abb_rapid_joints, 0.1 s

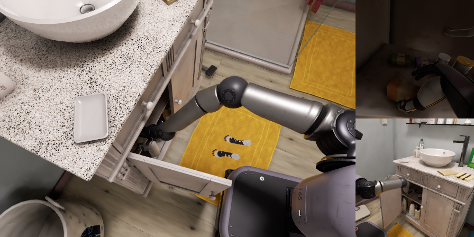R joints 86 21 38 63 11 23 -6, 674 -121 39, 36 46 -81, 83 -55 6, 59, tips 13 3 105, 20 75 106, 5 75 105, -8 34 55. Torso joints 446. Camera 400 91 881, 12 -39 -91, -97 -25 -2
MoveAbsJ [86.2,20.8,37.6,62.9,11.4,23.3,-6.4], vmax, fine, tool0;
g_MoveTo 59.4;
Set_thumb [12.5,2.9,104.7];
Set_index [20.0,75.2,105.5];
Set_middle [4.9,74.6,105.2];
Set_ring [-8.3,33.8,55.1];
Set_torso [445.8];

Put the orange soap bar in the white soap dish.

MoveAbsJ [85.9,21.1,37.8,62.2,8.4,19.5,-7.0], vmax, fine, tool0;
g_MoveTo 51.5;
Set_thumb [12.5,6.9,104.7];
Set_index [20.0,71.1,105.5];
Set_middle [4.9,69.5,105.2];
Set_ring [-8.3,33.9,54.7];
